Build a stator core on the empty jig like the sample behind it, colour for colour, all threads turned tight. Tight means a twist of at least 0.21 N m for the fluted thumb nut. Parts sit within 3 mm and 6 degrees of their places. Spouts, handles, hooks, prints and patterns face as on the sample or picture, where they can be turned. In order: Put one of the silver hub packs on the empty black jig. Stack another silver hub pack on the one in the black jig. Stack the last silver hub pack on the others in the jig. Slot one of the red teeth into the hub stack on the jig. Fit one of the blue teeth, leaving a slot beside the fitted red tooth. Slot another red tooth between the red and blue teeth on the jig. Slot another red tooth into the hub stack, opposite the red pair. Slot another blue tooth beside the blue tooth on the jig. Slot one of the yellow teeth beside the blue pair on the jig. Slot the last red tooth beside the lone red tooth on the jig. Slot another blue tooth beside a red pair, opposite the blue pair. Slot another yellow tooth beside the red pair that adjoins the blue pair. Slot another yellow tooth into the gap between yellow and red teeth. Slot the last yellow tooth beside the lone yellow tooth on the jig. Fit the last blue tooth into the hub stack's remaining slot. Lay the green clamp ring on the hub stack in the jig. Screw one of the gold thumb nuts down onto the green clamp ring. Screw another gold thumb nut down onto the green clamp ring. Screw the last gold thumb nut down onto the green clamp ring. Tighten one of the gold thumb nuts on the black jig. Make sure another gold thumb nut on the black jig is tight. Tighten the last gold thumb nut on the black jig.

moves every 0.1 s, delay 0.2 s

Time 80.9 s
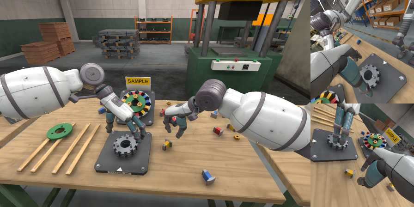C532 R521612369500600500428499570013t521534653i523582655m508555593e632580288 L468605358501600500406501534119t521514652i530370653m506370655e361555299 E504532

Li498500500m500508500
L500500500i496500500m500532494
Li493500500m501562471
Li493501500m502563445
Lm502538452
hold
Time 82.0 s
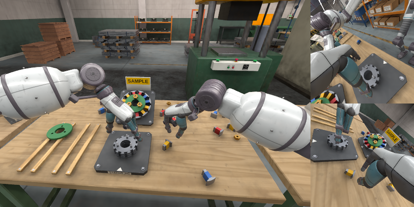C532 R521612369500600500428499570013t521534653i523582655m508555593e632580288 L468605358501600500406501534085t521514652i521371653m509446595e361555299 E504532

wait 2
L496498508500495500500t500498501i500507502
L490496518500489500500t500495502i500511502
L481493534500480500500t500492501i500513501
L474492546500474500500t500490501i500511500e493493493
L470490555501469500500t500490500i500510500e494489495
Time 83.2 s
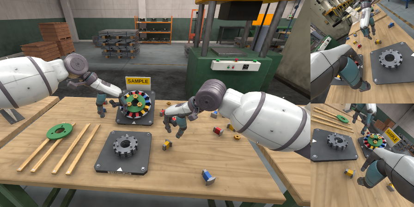C532 R521612369500600500428499570013t521534653i523582655m508555593e632580288 L450599391500600499405500470053t522494653i522397655m509446593e358551297 E504532

L468493560502466501500t500490500i501511500e509488509
L468499560502466501500t500490500i501511500e513489513
L469512558502467501500t500490500i500505500e516495515
L471522555502468501500t500490500i501505500e519501517
L471530554502469501500t500490500i501504500e524504521
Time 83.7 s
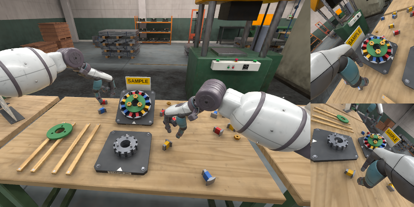C532 R521612369500600500428500570013t521534653i523582655m508555593e632580288 L434596421500600499438500421028t521478653i522414655m509446593e363546301 E504532

L471533553501469501500t501498499i501506499m500500499e529506523
L473532552501470501500t501487497i502517496m500500497e535507525
L475530548502472502500t500499500i499500500m499500500
L482524536502479502500t499498501i499495501
L489518522502487502500t500497500i500499500m500499500
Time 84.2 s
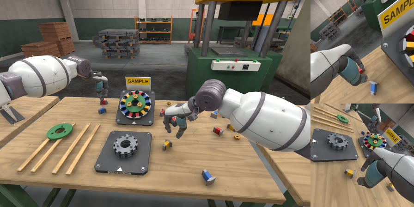C532 R521612369500600500428500570013t521534653i523582655m508555593e632580288 L419611448501600499487499401008t522465652i524427653m509446591e377548313 E504532

L495510510501494502500t500500501i500497501m500500501
L498503504t500501500
L500500501501499501500i499496501m500500501
hold
hold
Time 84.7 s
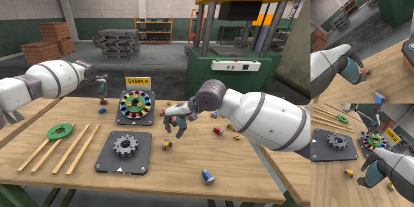C532 R521612369500600500428500570013t521534653i523582655m508555593e632580288 L415617456499600499504499400013t522465653i523419655m508446593e388551319 E504532

hold
hold
L500503501
L500506503500499499500
L500511503500498499500
L500514502
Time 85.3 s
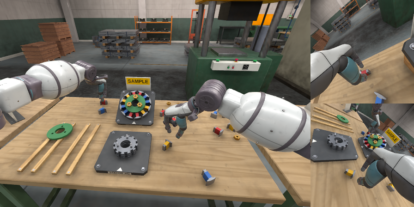C532 R521612369500600500428499570013t521534653i523582655m508555593e632580288 L415618456499600500504500400014t521466653i523418655m508445593e388551319 E504532

L500514500
L500512500
L500506500
hold
hold
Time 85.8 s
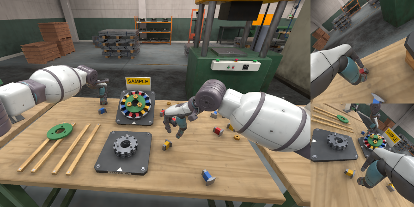C532 R521612369500600500428500570013t521534653i523582655m508555593e632580288 L415624457500600500506500400014t521466653i523418655m508445593e389555320 E504532

L500500500
Lt500498500i500502500
Lt500495500i501505500
Li501505500
Lt500496500i501505500
Lt500496500i500505500
Li500505500
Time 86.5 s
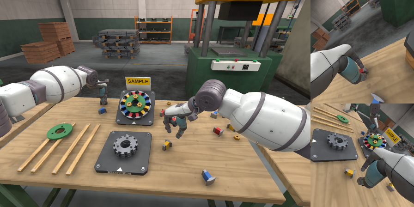C532 R521612369500600500428499570013t521534653i523582655m508555593e632580288 L415624457500600500506500400008t522462653i524422655m508445593e389555320 E504532

Lt500501500i501505500
Lt500495499i501506498m500500499
Lt502480494i503519493m500500496
Lt504467487i506529486
Lt504464484i506533483m500500496
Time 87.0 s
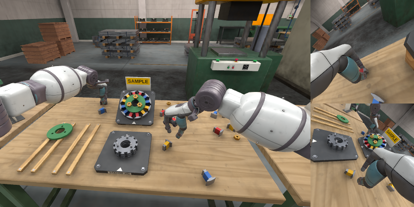C532 R521612369500600500428499570013t521534653i523582655m508555593e632580288 L415624457500600500506500400004t521461653i524428655m508445593e389555320 E504532

Lt505464484i507534483m500500496
Lt505465485m500500496
Lm500500496
Lm500500496
hold
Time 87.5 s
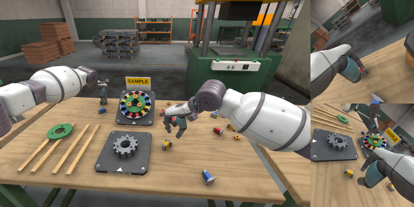C532 R521612369500600500428499570013t521534653i523582655m508555593e632580288 L415624457500600500506500400000t521457653i524429654m508445586e389555320 E504532

L500498500m500500496
L500491500
L501480498500501500500m500499497e495488499
L507466489500505500500e484480492
L514456477500510500500e474478487
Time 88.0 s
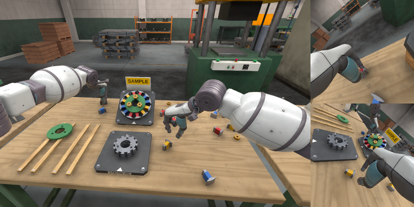C532 R521612369500600500428500570013t521534653i523582655m508555593e632580288 L415623457500600500506500400000t521457653i524429654m509445581e389555320 E504532

L521454464500515500500e465480479
L526460455499520500500e464484476
L529465450499522499500e465487475
L530465450499523499500e469489475
L531470448499523499500e473493477
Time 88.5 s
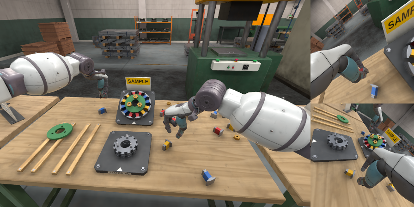C532 R521612369499600500428499570013t521534653i523582655m508555593e632580288 L423604444499600501487501401000t521457653i524429654m509444579e376545312 E504532

L533477446498524499500e477497479
L534493444498525499500e480502481
L534508444498525500500e482507482
L533519444498525499500e485511485
L533523444498525499500e488513488
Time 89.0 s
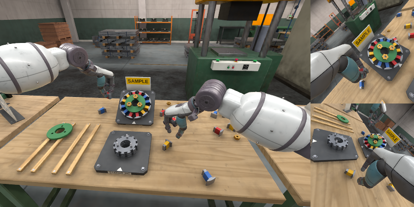C532 R521612369499600500428500570013t521534653i523582655m508555593e632580288 L438592418499600501448501414000t521457653i524429654m509444579e362542300 E504532

L533523445499525499500e490513489
L534522445499525499500e494512493
L533522446499524499500e496511495
L530523450498522499500
L522520463498516500500
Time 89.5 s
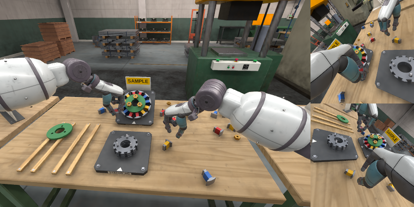C532 R521612369499600500428499570013t521534653i523582655m508555593e632580288 L455602390499600501417500444000t521457653i524429654m509444579e356547294 E504532

L514516477499510500500
L506509490499505499500
hold
hold
hold
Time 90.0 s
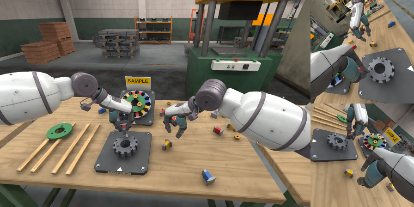C532 R521612369499600500428499570013t521534653i523582655m508555593e632580288 L465610373500600501406500466000t521457653i524429654m509444579e355552293 E504532

hold
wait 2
L501502501
L502505502
L502506502
L501505501t506465485m500500499
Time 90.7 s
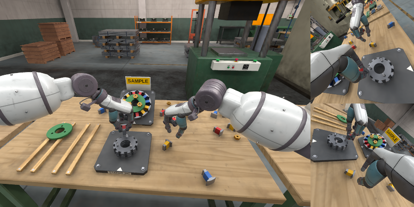C532 R521612369500600500428499570013t521534653i523582655m508555593e632580288 L465611373500600500406500466000t521457653i524429654m509444579e355552293 E504532

L500505500501500500500
L499504499
L499504500
hold
hold
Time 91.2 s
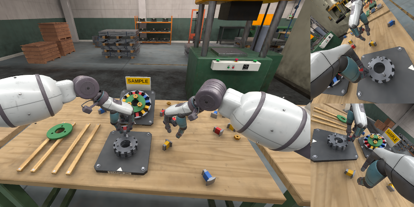C532 R521612369500600500428499570013t521534653i523582655m508555593e632580288 L465613374500600500406500466000t521457653i524429654m509444578e356553293 E504532

hold
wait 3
L500504499501500500500
L500507499502500500500
L500510498503500501500
L501511498503500501500
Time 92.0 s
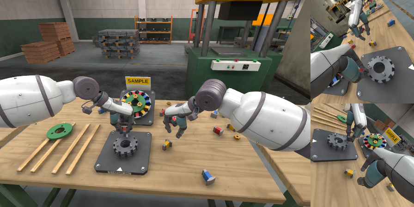C532 R521612369499600500428499570013t521534653i523582655m508555593e632580288 L465614374500600501406501466000t521457653i524429654m509444578e355553293 E504532

hold
L500506499
hold
hold
Lt505473489i505526489
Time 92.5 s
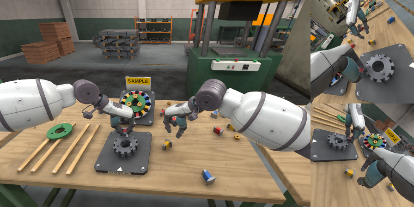C532 R521612369500600500428499570013t521534653i523582655m508555593e632580288 L465616374500600504406501466000t521457653i524429654m509444578e355554292 E504532

Lt502491497i502509497
Lt500501500i500499500
hold
hold
Lt501500500i500500499
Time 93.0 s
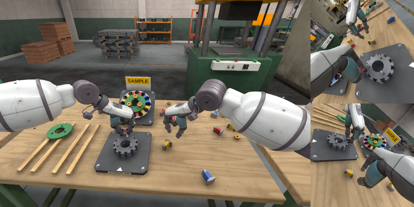C532 R521612369500600500428499570013t521534653i523582655m508555593e632580288 L465617374500600504406501466002t521459653i524428655m509444578e355554292 E504532

Lt501502500i500498500
L501501500t501506500i499493500m500502503
Lt501508500i498491500m500500505
Lt502508500i499494500m500501510
hold
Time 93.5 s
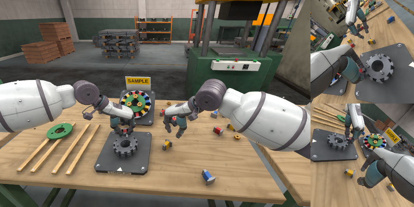C532 R521612369500600500428499570013t521534653i523582655m508555593e632580288 L465617374500600504406501466007t521462653i524424655m509445579e355555292 E504532

Lt500500501m500499505
L499499500t500498500m500500503
L500495500m500500503
L500488500t500498500m500501504e500493500
L500480500e499488500
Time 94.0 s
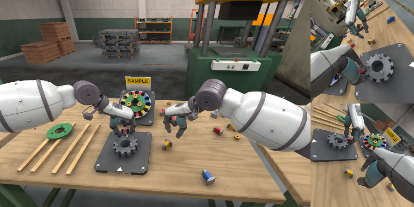C532 R521612369500600500428499570013t521534653i523582655m508555593e632580288 L465617374500600504406501466016t522468653i523418655m509445589e355555292 E504532

L497475499500500501500
L489484493496500503500
L482492491494500504500
L485503491495500504500
L494507494
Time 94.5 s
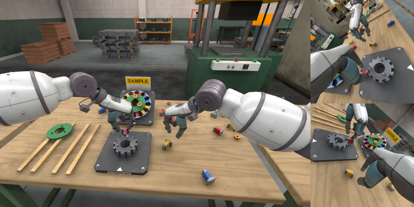C532 R521612369499600500428499570013t521534653i523582655m508555593e632580288 L464608373498600503406499466014t522466653i523418655m509446593e354550292 E504532

L501510495
L502510496
L501510496
L500512497
L499514498
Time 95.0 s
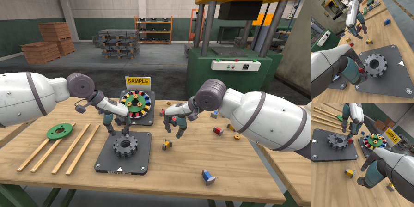C532 R521612369499600500428499570013t521534653i523582655m508555593e632580288 L460611369495600499406495466013t522466653i523419654m509446593e353551290 E504532

L499513499
Li500498501
L499507500
Li499497501
hold
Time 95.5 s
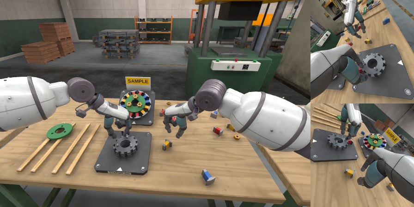C532 R521612369499600500428499570013t521534653i523582655m508555593e632580288 L460614368495600499406495466013t522466653i523420654m509446593e352552290 E504532

L499506500
L499499501i499496501
L498490502499499501500e500491501
L494479509500491500500
L489473517500482500500i500501500
L482480525500473500500
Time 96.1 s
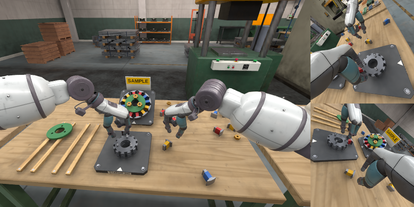C532 R521612369500600500428500570013t521534653i523582655m508555593e632580288 L460612368495600498407495465015t522466653i523416655m509446593e352551289 E504532

L478491532501467500500
L476498535501464500500
L476498535501463500500e501494501
L476498534502463500500e504493505
L476497534502463500500
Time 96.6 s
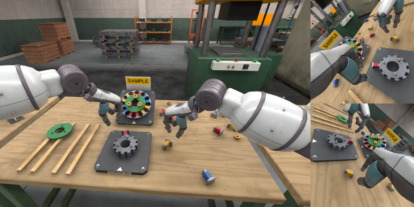C532 R521612369500600500428500570013t521534653i523582655m508555593e632580288 L450605383497600496437495423014t522466653i523417655m509446593e351547288 E504532

L476498534502464501500
L477497535502464501500
L477502535502463501500e516498518
L477506535502463501500e520499522
L477510535502463502500e523501524
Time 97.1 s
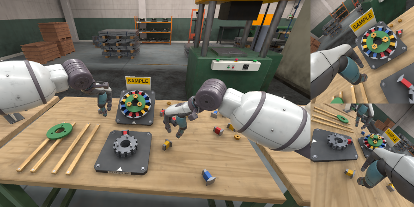C532 R521611369500600500428500570013t521534653i523582655m508555593e632580288 L438603400500600497496497400014t522466653i523417655m509446593e354545292 E504532

L477516534501463502500e527506527
L477515535501463502500e530506527
L477517534501464502500e534507529
L478516533501465502500e537507529
L479517531501467502500e539509529
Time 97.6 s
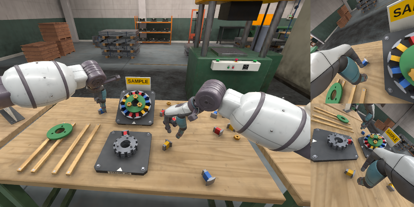C532 R521612369500600500428500570013t521534653i523582655m508555593e632580288 L426610418501600499557498418014t522466653i523417655m509446593e366547304 E504532

L484513524501475502500
L490512515501484502500
L496506506501492502500
L499503501
hold
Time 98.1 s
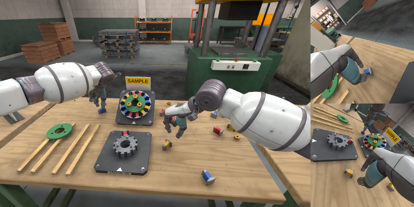C532 R521612369500600500428500570013t521534653i523582655m508555593e632580288 L418616430500600500587500450014t522466653i523417655m509446593e382550316 E504532

L500501500
hold
hold
hold
hold
L499503500499502500500
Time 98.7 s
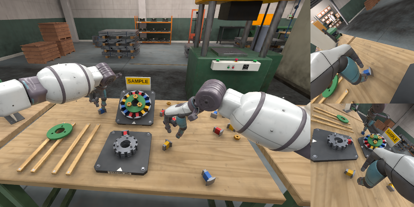C532 R521612369499600500428499570013t521534653i523582655m508555593e632580288 L418617430499600501587501451014t522466653i523417655m509446593e383551317 E504532

L498507501499505500500
L497512501
L498514501500503499500
L499514500
L500511500
L500507500
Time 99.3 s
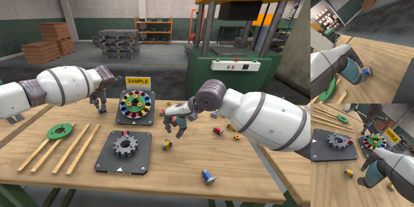C532 R521612369500600500428499570013t521534653i523582655m508555593e632580288 L417621430500600500585500447014t522466653i523417655m509446593e383553316 E504532

hold
hold
hold
Lt500496500i501506500
Lt500495500i501507500
Lt499495500i501507500
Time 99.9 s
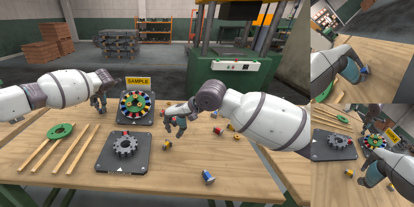C532 R521612369500600500428499570013t521534653i523582655m508555593e632580288 L417624430500600500584500446014t522466653i523418655m509446593e383555316 E504532

Lt500495500i501507500
Lt500495500i501507500
Lt500495500i501507500
Lt500493498i501509497m500500499
Lt502480493i504522491m500500497
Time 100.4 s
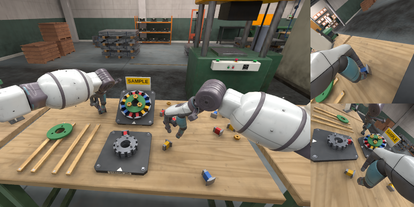C532 R521612369500600500428499570013t521534653i523582655m508555593e632580288 L417624430500600500584500446003t522460654i524427656m509446593e383555316 E504532

Lt504467486i506533484m500501496
Lt505464484i507535482m500500496
Lt504463484i506536482m500500496
Lt505464484m500500496
Lm500500496
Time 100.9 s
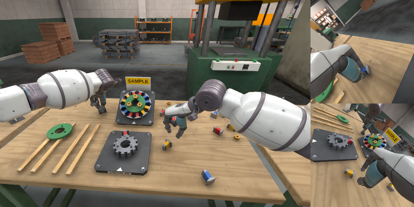C532 R521612369500600500428499570013t521534653i523582655m508555593e632580288 L417624430500600500584500446000t521458653i524429655m509446589e382555316 E504532

Lm500500496
hold
Li507537481m500500496
L500495500
L500488500e499491500
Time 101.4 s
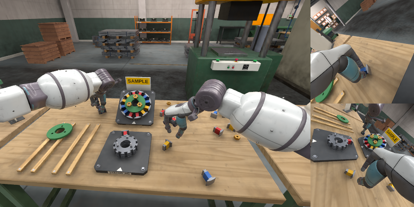C532 R521612369500600500428499570013t521534653i523582655m508555593e632580288 L417624430500600500584500446000t521457653i524429655m509446583e382555316 E504532

L504474496m500499498e496485498
L511460489e494481497
L521454479500501500500e492480496
L531457470500502500500e492481496
L538464463500503500500e492485495
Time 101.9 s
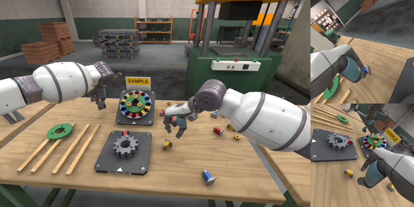C532 R521612369499600500428500570013t521534653i523582655m508555593e632580288 L420612428500600500584500446000t521457653i525429655m509445579e381550315 E504532

L541470460499503500500e496487497
L542479457e499491499
L545493455498502500500e500497500
L547503454499503500500e504503503
L547507454499503500500t507464484m500499500e507504505
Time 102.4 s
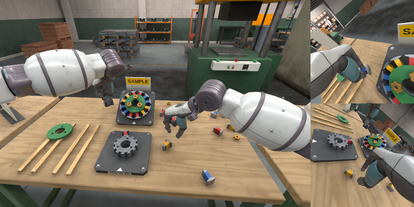C532 R521612369499600500428499570013t521534653i523582655m508555593e632580288 L439597408500600501582501443000t521457653i525429655m509445579e377542313 E504532

L547508454499503500500e509504506
L547510453498503500500e514491509
L547508454498503499500e518470510
L547509454498503500500e525458512
L541510459499502500500e527461512
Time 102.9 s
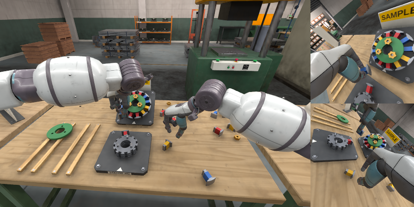C532 R521612369500600500428500570013t521534653i523582655m508555593e633580288 L462601385500600501579501438000t521457653i525429655m509444579e381542315 E504532

L533515466499502500500e523479510
L521519477e516497508
L510518490
L502515498
L500508500
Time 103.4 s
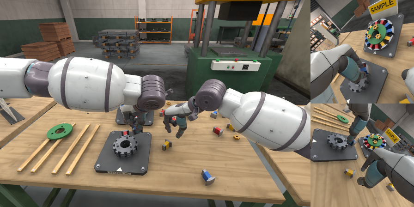C532 R521612369499600500428499570013t521534653i523582655m508555593e632580288 L479608368499600501576501436000t521457653i525429655m509444579e392529320 E504532

hold
hold
hold
hold
hold
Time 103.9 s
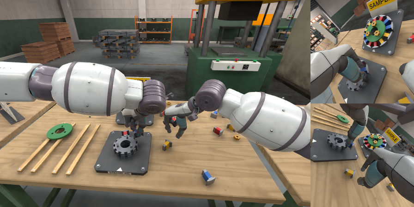C532 R521612369499600500428499570013t521534653i523582655m508555593e632580288 L479611368500600500577500436000t521457653i525429655m509444579e393531321 E504532

hold
L501502500501498500500
L502504501502496500500
L502506501502497500500
L501505501
L500505500
L500504499
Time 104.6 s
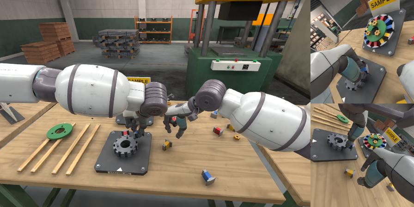C532 R521612369500600500428500570013t521534653i523582655m508555593e632580288 L480612369500600502579501438000t521457653i525429655m509444579e394532322 E504532

Lt508464485
hold
hold
hold
hold
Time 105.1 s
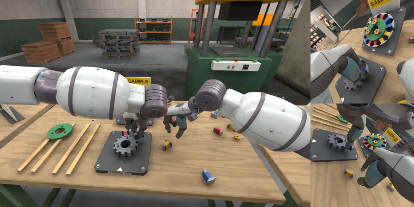C532 R521612369500600500428500570013t521534653i523582655m508555593e632580288 L480614368500600502579502438000t521457653i525429655m509444579e394533322 E504532

hold
hold
L500503500501500499500
L499506499502500498500
L499509498502500498500
L499508499502500498500
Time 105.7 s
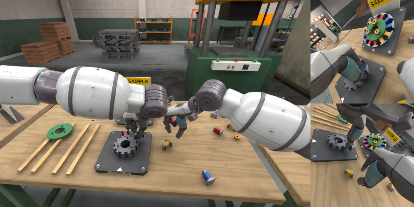C532 R521612369500600500428500570013t521534653i523582655m508555593e632580288 L479614369500600503579502438000t521457653i525429655m509444579e394534322 E504532

L500505499
hold
hold
hold
L500500500t506472489i505528487
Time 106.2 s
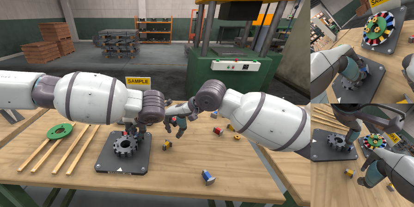C532 R521612369500600500428500570013t521534653i523582655m508555593e632580288 L479617368502600505579501438000t522457653i525429655m509444579e392536321 E504532

Lt502490497i501510497
Lt500501500i501500500
Li501500500
Li500500499
Lt501500500i500500499
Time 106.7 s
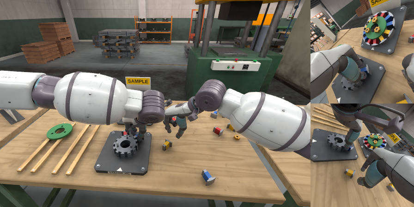C532 R521612369499600500428500570013t521534653i523582655m508555593e632580288 L479618368502600505579501438003t521459653i525428656m509444579e392536321 E504532

Lt500502500i499498500
Lt500506500i499493500m500501503
Lt500509499i498489499m500502505
Lt500505500i498489499m500501509
Lt500501500i499496500m500499506
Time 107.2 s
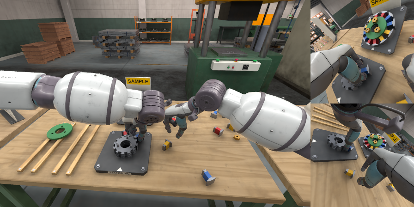C532 R521612369499600500428499570013t521534653i523582655m508555593e632580288 L479617368502600505579501438009t521463653i524423655m509445581e392536321 E504532

Li500501500m500500504
Lm500500503
Li500502500m500500503
Lm500500503
L500496500m500500503e501494500
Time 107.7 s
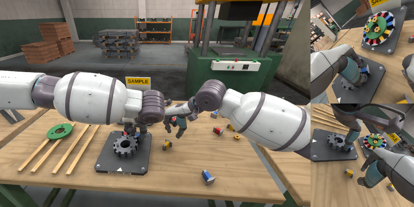C532 R521612369500600500428499570013t521534653i523582655m508555593e632580288 L479617368502600505579501438015t521466653i523417655m509446589e392536321 E504532

L500490500
L501482499
L502478498499500499500
L507485491495500499500
L511495486492500499500
